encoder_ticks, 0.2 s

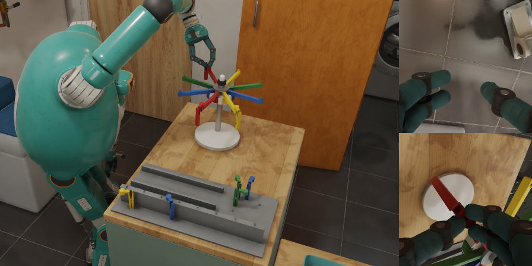R joints 146 21 -109 79 -65 91 -85, 472 9 1133, 33 -45 -83, 84 -26 48, 0, tips 0 -9 143, 12 7 146, -12 10 146. L joints 17 39 -89 58 -148 18 -48, 67 331 372, -7 -6 -100, -36 -93 9, 30, tips 0 24 146, 12 -23 147, -12 -23 147. Torso joints 469. Base. Camera 132 -1375 1829, 19 79 -58, 98 -20 5
3709,2285,803,2950,1305,3078,1084,0,0,-9,143,12,7,146,-12,10,146,2243,2489,1038,2703,364,2251,1507,30,0,24,146,12,-23,147,-12,-23,147,469,0,0,2048

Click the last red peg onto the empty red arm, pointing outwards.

3708,2286,803,2949,1305,3078,1083,3,0,-11,143,12,10,146,-12,13,146,2243,2489,1038,2703,364,2251,1508,30,0,24,146,12,-23,147,-12,-23,147,469,0,0,2048
